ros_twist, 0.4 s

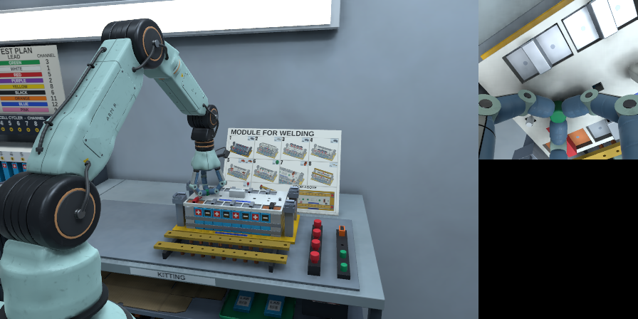R 524 -68 107, -1 0 -100, -87 -50 1, 10, tips 0 -13 132, 11 6 132, -12 7 132. Base. Camera -453 -438 526, 93 25 -28, 25 -97 -3

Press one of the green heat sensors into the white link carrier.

twist: {linear: {x: 0.000, y: 0.000, z: 0.001}, angular: {x: 0.00, y: 0.00, z: 0.00}}
gripper: {position: 0.008}
thumb: {thumb_x: 0.000, thumb_y: -0.031, thumb_z: 0.020}
index: {index_x: 0.040, index_y: 0.020, index_z: 0.032}
middle: {middle_x: -0.043, middle_y: 0.022, middle_z: 0.033}
cmd_vel: {linear: {x: 0.000, y: 0.000}, angular: {z: 0.000}}
